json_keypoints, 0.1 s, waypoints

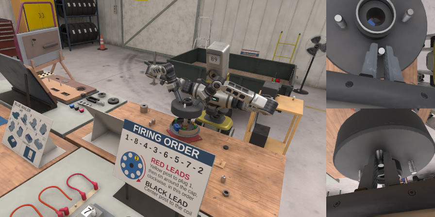R 350 -126 291, -8 46 -89, -98 -18 0, 12. L 331 -15 290, -9 -56 -82, -99 15 0, 12. Base. Camera 1434 422 865, -75 -46 -47, -55 83 6
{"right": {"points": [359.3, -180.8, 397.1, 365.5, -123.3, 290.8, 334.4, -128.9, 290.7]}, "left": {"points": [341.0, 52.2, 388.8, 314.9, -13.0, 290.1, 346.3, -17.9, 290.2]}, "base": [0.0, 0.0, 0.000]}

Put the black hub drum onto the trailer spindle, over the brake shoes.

{"right": {"points": [325.1, -194.7, 387.4, 324.0, -137.7, 281.4, 304.3, -141.6, 281.4]}, "left": {"points": [304.6, 39.9, 379.0, 283.6, -26.7, 280.9, 303.3, -29.8, 280.9]}, "base": [-0.2, -0.1, 0.000]}
